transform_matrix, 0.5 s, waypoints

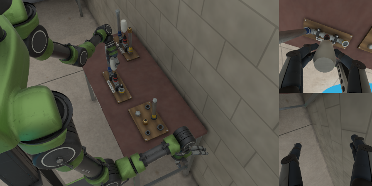R 581 -236 1008, 55 -11 -83, 82 -13 56, 126, tips 0 -75 146, 12 74 147, -12 74 147. L 496 577 970, 0 5 -100, 23 -97 -5, 37, tips 0 29 145, 12 -26 146, -12 -25 146. Base. Camera 154 -593 2129, 26 58 -78, 90 -43 -1
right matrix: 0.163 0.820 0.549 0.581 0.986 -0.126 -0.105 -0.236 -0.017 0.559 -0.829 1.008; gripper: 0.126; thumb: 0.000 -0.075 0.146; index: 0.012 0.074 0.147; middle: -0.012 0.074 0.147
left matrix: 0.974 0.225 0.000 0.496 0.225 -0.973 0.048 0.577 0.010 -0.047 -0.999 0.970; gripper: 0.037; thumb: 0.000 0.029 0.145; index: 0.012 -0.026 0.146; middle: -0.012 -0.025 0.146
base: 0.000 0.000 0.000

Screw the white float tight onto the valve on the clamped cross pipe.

right matrix: 0.163 0.820 0.548 0.582 0.986 -0.125 -0.107 -0.236 -0.019 0.558 -0.830 1.008
left matrix: 0.474 -0.880 0.038 0.497 -0.881 -0.474 0.017 0.577 0.003 -0.041 -0.999 0.968; gripper: 0.023; thumb: 0.000 0.017 0.143; index: 0.012 -0.019 0.145; middle: -0.012 -0.018 0.145
